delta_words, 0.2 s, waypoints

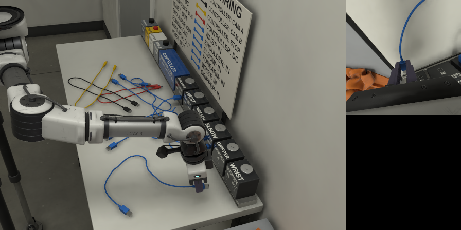R 118 818 686, 19 98 3, -7 -2 100, 15. Base. Camera 1696, 4 64 77, 100 -6 0

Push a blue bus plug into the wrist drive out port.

R right 44 down 12 away 4 tipnear 1 ccw 13 tipright 2 close 15 B500500500
